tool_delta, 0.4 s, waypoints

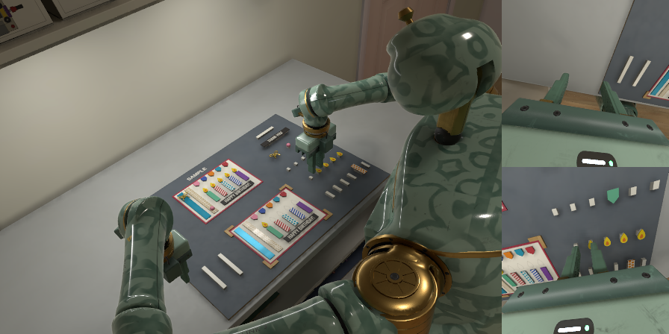R 107 850 920, 0 100 -1, 72 1 69, 21. L -228 784 512, 0 100 0, 72 0 69, 60. Base. Camera 893, -6 67 74, 100 8 0

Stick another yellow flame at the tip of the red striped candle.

R502511508500500500500 L500500500 B500500500
